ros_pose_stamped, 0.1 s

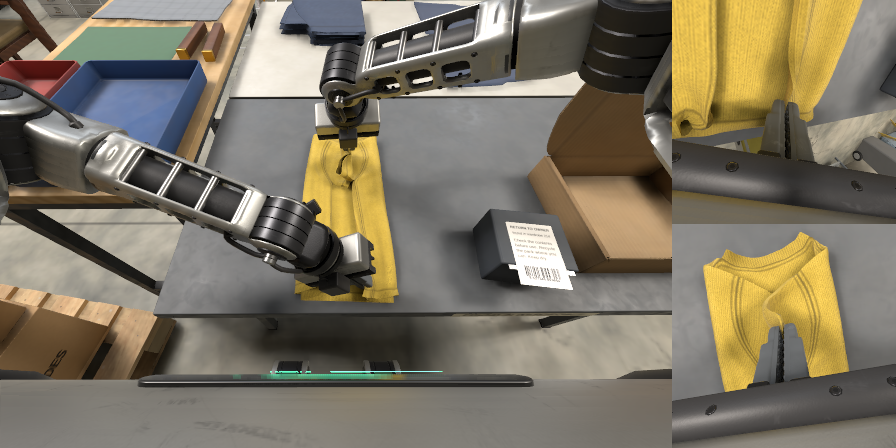R 554 -28 77, 40 -7 -91, 0 -100 8, 4. L 268 -48 26, 0 -53 -85, 0 -85 53, 2. Base. Head 0 58. Camera 109 0 468, 53 0 -85, 0 -100 0
right_pose: {position: {x: 0.5537, y: -0.0283, z: 0.0766}, orientation: {x: 0.978, y: 0.009, z: 0.203, w: 0.040}}
right_gripper: {position: 0.0035}
left_pose: {position: {x: 0.2677, y: -0.0481, z: 0.0261}, orientation: {x: 0.962, y: 0.002, z: 0.000, w: 0.274}}
left_gripper: {position: 0.0021}
base: {forward: 0.0000, left: 0.0000, turn_left: 0.000}
head: {pan: -0.001, tilt: 1.014}

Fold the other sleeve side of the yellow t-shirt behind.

right_pose: {position: {x: 0.5537, y: -0.0153, z: 0.0666}, orientation: {x: 0.978, y: 0.010, z: 0.202, w: 0.041}}
right_gripper: {position: 0.0054}
left_pose: {position: {x: 0.2678, y: -0.0479, z: 0.0261}, orientation: {x: 0.962, y: 0.002, z: 0.000, w: 0.274}}
left_gripper: {position: 0.0000}
head: {pan: -0.001, tilt: 1.012}
